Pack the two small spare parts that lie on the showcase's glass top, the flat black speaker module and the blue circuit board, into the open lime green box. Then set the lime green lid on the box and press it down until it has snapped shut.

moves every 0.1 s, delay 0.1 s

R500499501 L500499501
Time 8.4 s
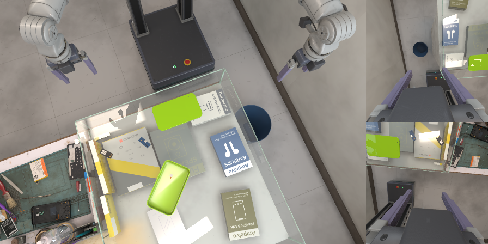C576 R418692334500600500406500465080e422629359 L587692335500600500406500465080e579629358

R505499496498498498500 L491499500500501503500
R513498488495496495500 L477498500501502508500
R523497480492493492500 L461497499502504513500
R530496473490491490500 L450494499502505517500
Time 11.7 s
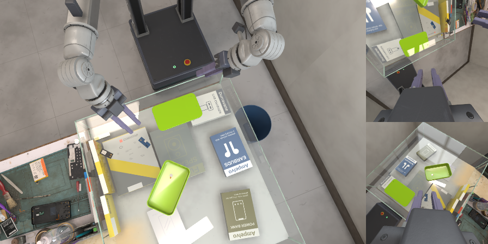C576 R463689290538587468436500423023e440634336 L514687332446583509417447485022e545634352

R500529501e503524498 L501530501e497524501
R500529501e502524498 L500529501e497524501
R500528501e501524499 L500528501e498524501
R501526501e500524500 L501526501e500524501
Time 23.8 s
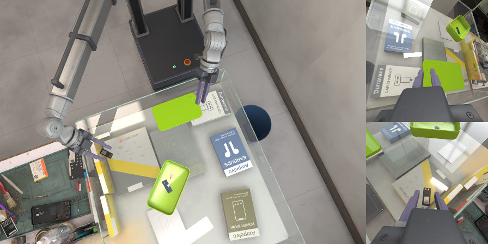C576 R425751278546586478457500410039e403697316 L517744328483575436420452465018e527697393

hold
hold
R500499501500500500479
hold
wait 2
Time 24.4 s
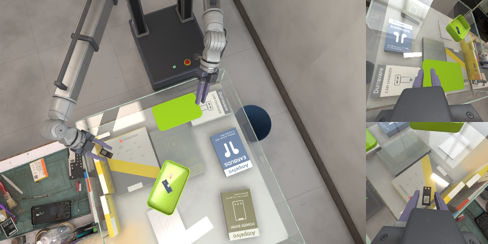C576 R425752279543588479457500410039e404697316 L516744328483575436419452465018e526697393

hold
hold
hold
hold
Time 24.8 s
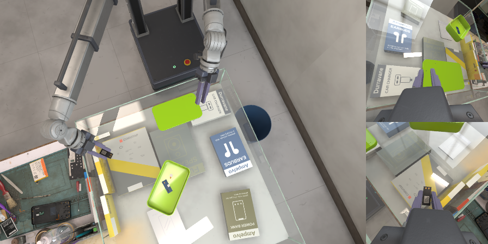C576 R425752279543588479457500410022e404697316 L516744328483575436419452465018e527697393

R501499500500500500496
hold
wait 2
R501494501498500496500
R503488499496501492500
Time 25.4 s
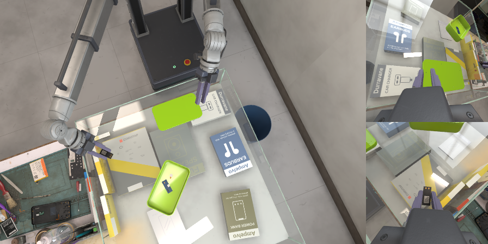C576 R425752278545587479457500410021e404697316 L516744328483575436419452465018e526697393

R509482494494503487500
R517478488493506486500
R525476482492509486500
R531477478492511487500 L501499501
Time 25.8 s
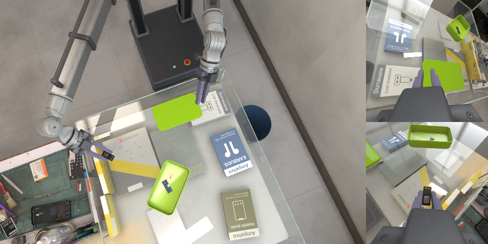C576 R429746275556577470452500412021e401697318 L516744328483575436419452465018e527697393

R537480473493512490500
R541485470495514493500
R542491469497515496500
R543495469498515498500
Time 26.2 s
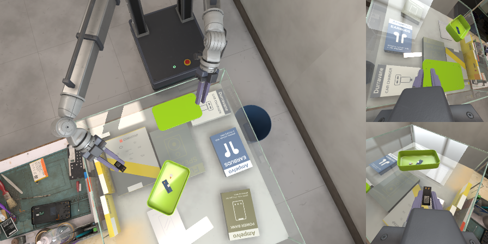C576 R446739262557567452435500424021e415697317 L516744328483575436419452465018e527697393

R543497469499515500500
R543498469500515500500
R542498469500515500500
R541498469500514500500
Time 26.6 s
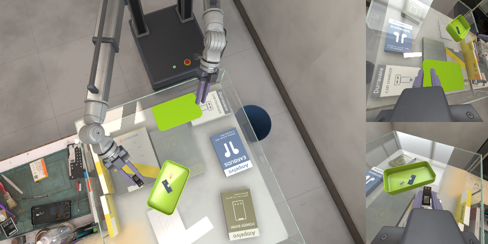C576 R461739251548566442423501437021e430697313 L516744328483575436419452465018e527697393

R541498469499514500500
R541498470499514500500
R534498476499512500500
R525498482500509500500
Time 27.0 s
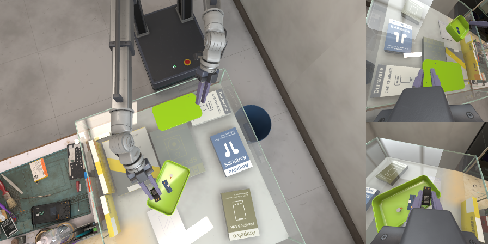C576 R477739238536566434412500453021e451697305 L517744328483575436420452465018e527697393

R513498490500505500500
R505498497
hold
hold
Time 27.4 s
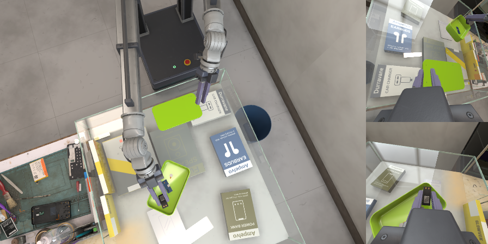C576 R482739234531566432409500458021e460697302 L517744328483575436420452465018e527697393

hold
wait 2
R498498501
hold
hold
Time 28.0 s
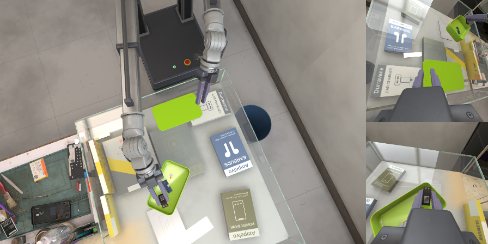C576 R482739234531566432409500458021e460697302 L517744328483575436420452465018e527697393

hold
R500508501505500503500
R500517501511500505500
R501524501515500507500
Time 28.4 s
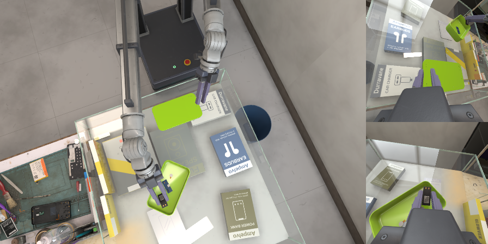C576 R481742234529571436409500458021e461697299 L517744328483575436420452465018e527697393

R501524501516500508500
R500519501514500507500
R500512501510501505510
R499505501505501502508
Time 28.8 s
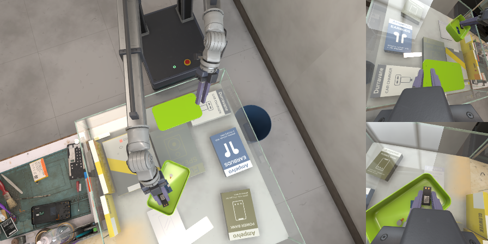C576 R481750234522584451409500459021e465697290 L517744328483575436420452465018e527697393

R500501501502500501500
hold
hold
hold
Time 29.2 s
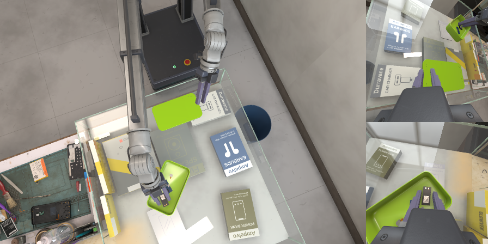C576 R481751234521585453409500459029e465697289 L517744328483575436420452465018e527697393

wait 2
R500498501
R500497502499500499500
R501492503495499498500
R502486505491497496500
R505481511488493494500
R506479518488490493500
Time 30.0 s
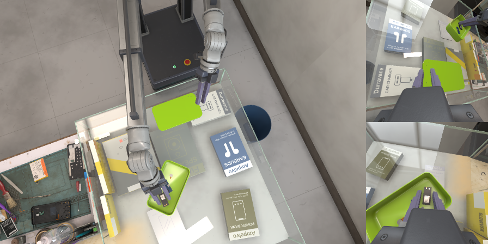C576 R482748235526580447410500456029e462697296 L517744328483575436420452465018e527697393

R509481524489486493500
R511485528492483495497
R512491530496481497500
R513496532499480499500
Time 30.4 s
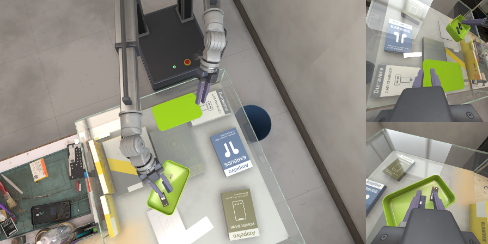C576 R486741245543571444421500439029e456697306 L517744328483575436420452465018e527697393

R513498533500479499500
R514498533500479500500
R513498533500479500500
R513499532500480500500
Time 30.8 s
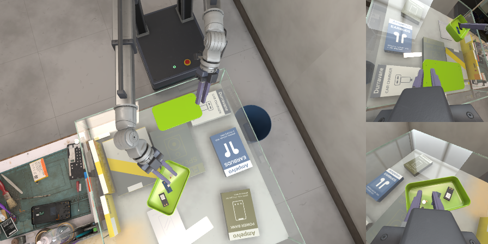C576 R491741258558570458441500419026e453697310 L517744328483575436420452465018e527697393

R510499527500483500500
R508499521500487500497
R504499512500493500497
R502499505500497500497
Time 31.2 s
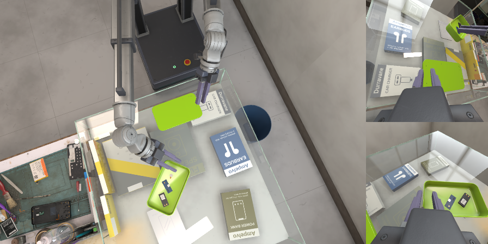C576 R495741267565570471460500409026e453697311 L517744328483575436420452465018e527697393

hold
hold
hold
hold
R500504501502501503500
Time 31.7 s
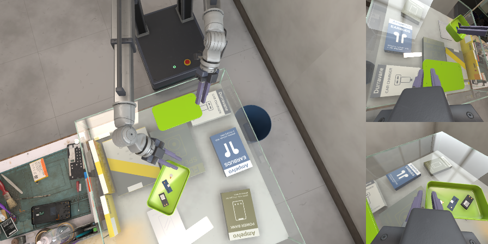C576 R495741268566570472461500408023e453697311 L517744328483575436420452465018e527697393

R500510501503501507500
R500514501504500510500
R500515501505500510500
R500512500504500509500
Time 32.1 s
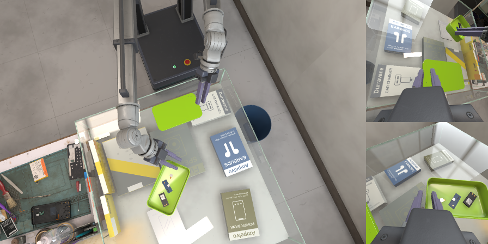C576 R495746268557578475460500408023e457697308 L517744328483575436420452465018e527697393

R500508500503500507500
hold
hold
hold
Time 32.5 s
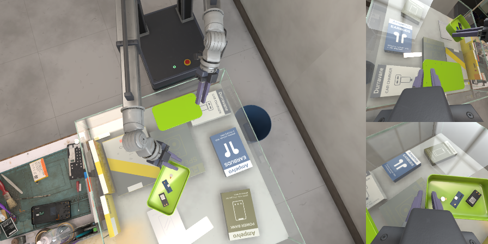C576 R495749268552582478460500408023e460697307 L517744328483575436420452465018e527697393

R501499501500500500496
hold
hold
hold
R500498501500500500496
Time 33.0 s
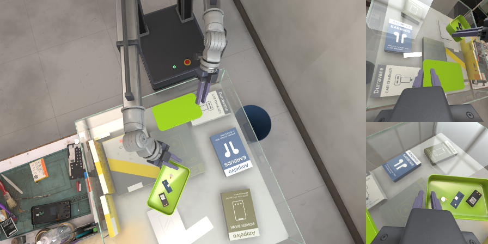C576 R495749268552582478460500408019e460697307 L517744328483575436420452465018e527697393

hold
R500499501500500500496
hold
R500499500500500500497
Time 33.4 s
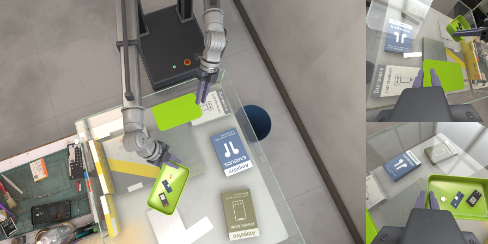C576 R495749268552582478460501408011e460697307 L517744328483575436420452465018e527697393

hold
R500498501499500500497
hold
hold
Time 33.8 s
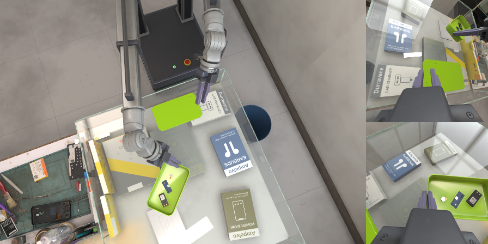C576 R495749268552582477460500408003e460697307 L517744328483575436420452465018e527697393

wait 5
R501499500
hold
hold
hold
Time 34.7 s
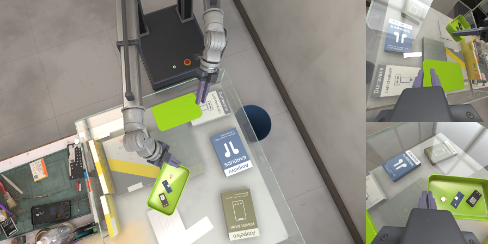C576 R495749268552582477460500408002e460697307 L517744328483575436420452465018e527697393

R503498506500503500500
R506498512500506500500
R510498520500510500500
R512498524500514500500
R513498527500515500500
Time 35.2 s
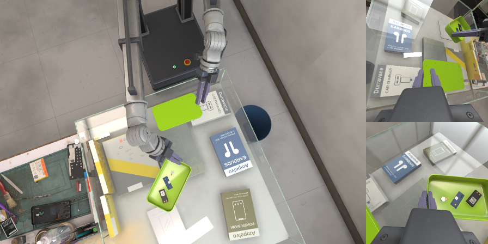C576 R497749271550582474453500412002e463697313 L517744328483575436420452465018e527697393

R514498526500515500500
R513498525500515500500
R512499524500515500500
R511499524500516500500
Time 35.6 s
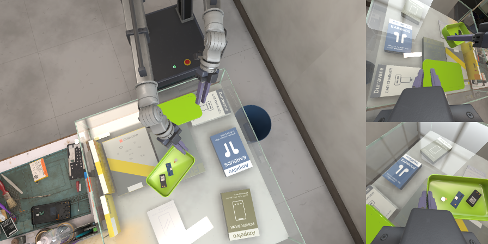C576 R503749283543582463434500425002e473697333 L517744328483575436420452465018e527697393

R511498523500515500500
R509498518500512500500
R506498512500508500522
R503499506
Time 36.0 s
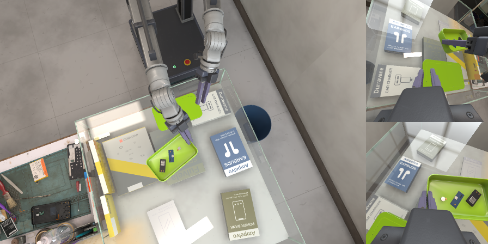C576 R507749290535582456422500438002e478697342 L517744328483575436420452465018e527697393

hold
hold
hold
hold
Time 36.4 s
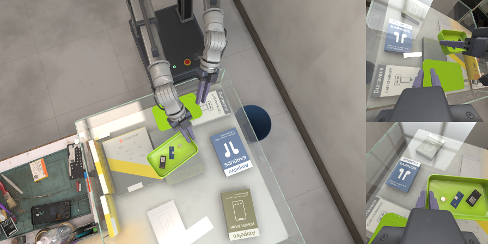C576 R507749292534582455420500441014e480697344 L517744328483575436420452465018e527697393

hold
hold
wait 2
R500492501496500497500 L500500501
R499485501492500493500 L500501501501500499500
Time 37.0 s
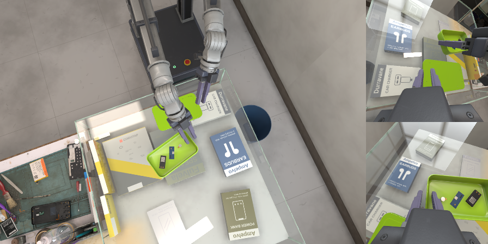C576 R507749291534582454420500440024e479697345 L517744328483575436420452465018e527697393

R494478504489501489500 L500501501502500499500
R488475508490503486500 L500502500
R477478514495505484500 L500502500502500500500
R467483518501507483496 L500502500502500499500
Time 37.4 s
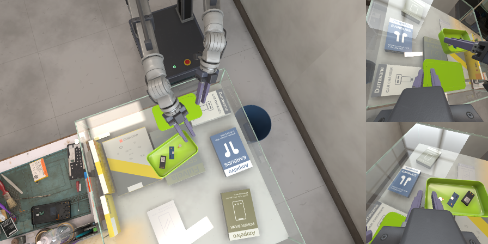C576 R504741293545569443418505442024e469697355 L517745328483576438419453464018e526697392

R462490521507507485500 L500501501503500499500
R460496523511507486495 L500501501
R462504522515507489500 L500501501502500500500
R463510521516508493500 L500502500
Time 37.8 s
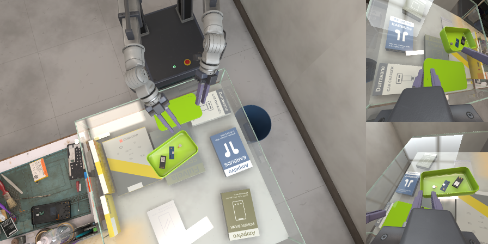C576 R491738301552565444417525451019e456697361 L517746328484578440419455463018e526697391

R466516519517507498500
R469518518518507501500
R476516514516506502500
R482512511512505503500
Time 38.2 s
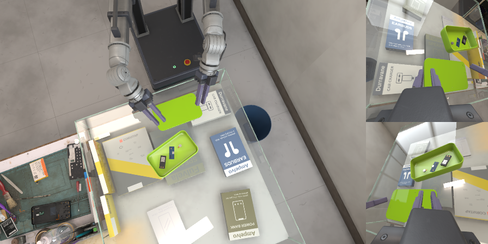C576 R477743309551573455414540467019e445697362 L516747328484579441419455463018e526697390

R491506507
R496502503503501501500
hold
hold
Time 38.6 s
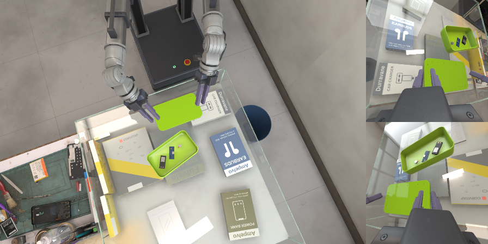C576 R472747312548579461412541476019e442697361 L516747328484579441419455463018e526697390

hold
hold
R501503501502499503500 L500504501504500499500
R502508501504499506500 L500508501507500498500
R502509500505500507500 L500509500508500497500
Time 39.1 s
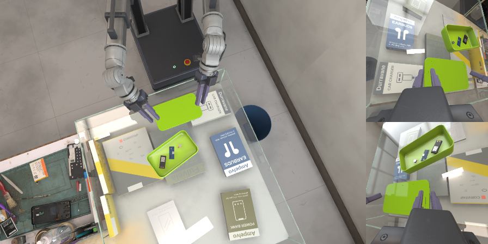C576 R472748312546581463411540476019e443697360 L516748328485581443418457461018e526697389

R502507500504500506500 L499507500507500498500
R502503501 L497503500
R504500503 L496501499
R505499503 L496499499
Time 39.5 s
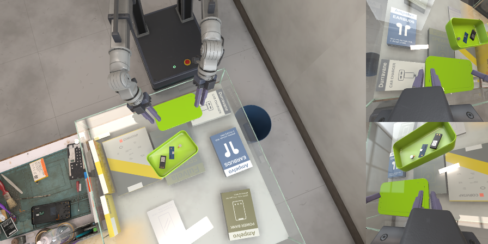C576 R473750312541585467409535477019e447697358 L515751328487585450417462458018e524697384

R505499502 L497499499
hold
L498499500500500500497
hold
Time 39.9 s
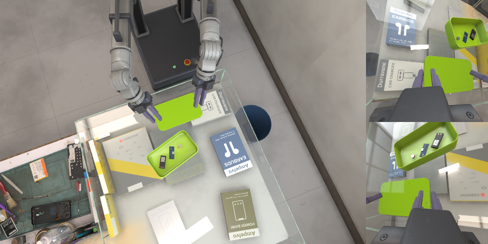C576 R474751312540585467409534477020e448697358 L515751327487585450417463458018e523697384

L498499500500500501497
hold
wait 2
R503496502 L498496499
R503490502e501491500 L498489499e500491499
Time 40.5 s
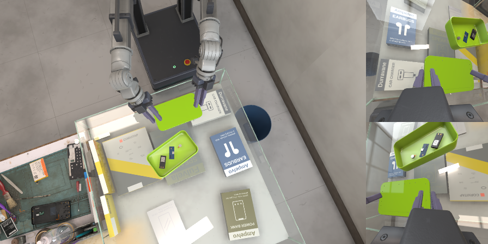C576 R474750312540585466409534477020e448697358 L515751328487586450417463458016e523697384

R503481502e501483500 L498480500e500483500
R503475502e501477499 L498475500e500477500
R503475502e501476499 L498475500e500476499
R503481501e501482499 L498480499e500482499
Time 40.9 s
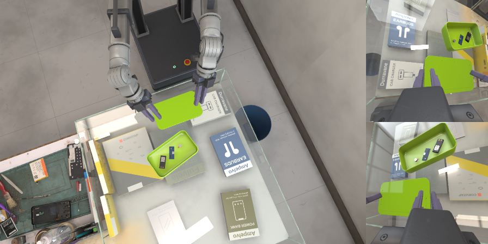C576 R474743312540585466409534477020e448689358 L515743328487586450417463458016e523689384

R503489501e501491499 Le500491499
hold
hold
hold
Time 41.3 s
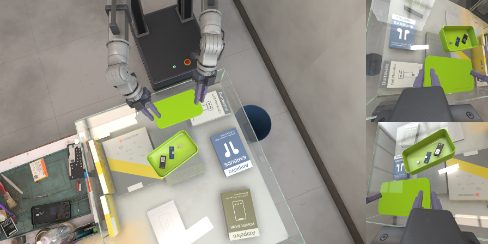C576 R474740312540585466409534477020e448687358 L515740327487586450417463458016e523687384

L498498500
hold
R503498497501499499500 L497498496
R502498488501498499500 L496498489499498500500
R502497475500495498500 L495498479499496500500
R502497462500493498500 L493498469499494500500
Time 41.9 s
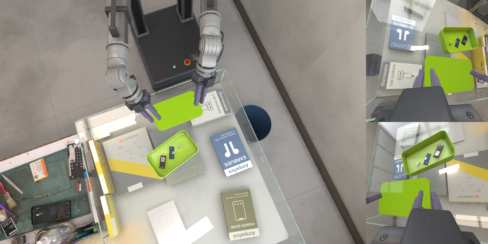C576 R474740309541585467409534476020e447687356 L515740325489585449418463457016e522687383

R502497454500492498500 L492498463499493500500
R502496452500492498500 L491498461499492500500
R502496452500492497500 L492497461499492500500
R502495452500492497500 L491497461498492499500
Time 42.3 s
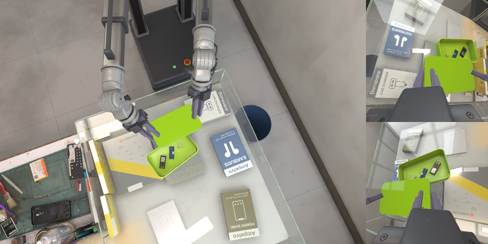C576 R473740291546584472413536467020e445687336 L512740311495585448422464448016e517687370

R503496453499491497500 L491497461498492499500
R503496452499491498500 L491497460499492499500
R503496459500492498500 L492498465499493500500
R503496469500495498500 L493497473499495500500
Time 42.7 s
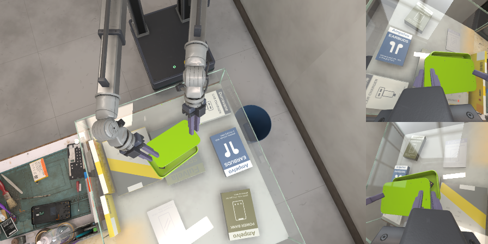C576 R473739271550583476418537457020e442687314 L509740296503585447427465441016e511687356

R502497483500497498500 L495497484499497500500
R503496494500498499500 L497497493
R503497501
L498497500499500501500
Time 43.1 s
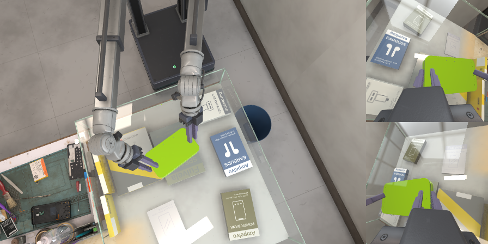C576 R473739264552583478420538453020e441687303 L508740290505585447430466438016e507687348

hold
L498498500
R503501502e501503500 L498501499e500503499
R503504502e501507500 L498505499e500507499
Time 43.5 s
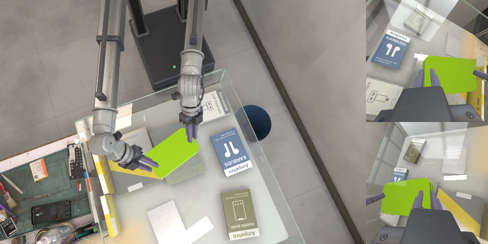C576 R473739264552583478420538453020e441687303 L508740290505585447430466438016e507687349

R503506502e500509500 L498506499e500509500
L498503500
hold
hold
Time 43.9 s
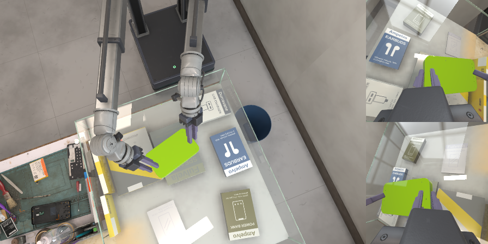C576 R473741264552583478420538453020e441689303 L508742290505585447430466438016e507689349

hold
R503498502499500500500 L498499499500500499500
R503498501498500500500 L498499498500500497500
R502498500498500500500 L498499496500500498500
R502498499 L497498496
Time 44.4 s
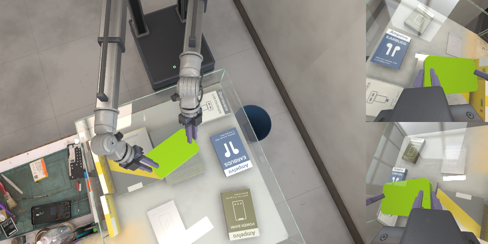C576 R473741264551583477420537453020e441689304 L508742290508585448429468437016e506689348

R502499500500500500500 L497499496
R503499501501500501500 L498499498500500502500
R503500502501499502500 L498499499500500503500
R503501502501499502500 L498498500500501503500
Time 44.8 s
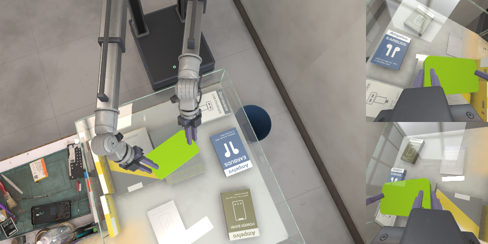C576 R473742263550583476419535453020e442689303 L508743289508585449429469437016e506689346

R503502503501500502500 L498499500500501503500
R503501503500500502500 L499499500500500503500
R503500503500500502500
hold
